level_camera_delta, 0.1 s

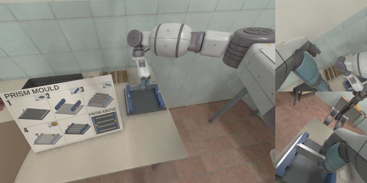R 37 467 460, 0 100 0, 16 0 -99, 6, tips 21 47 152, 29 73 155, 6 74 154. L -36 -12 463, 0 100 0, 20 0 -98, 119, tips 22 14 152, 30 -130 154, 6 -130 154. Base. Head -11 49. Camera 576, 0 75 66, 100 0 0

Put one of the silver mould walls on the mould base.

R499501500499500499494t503523491i500483494m500494497 L500500499 B500500500 E500500
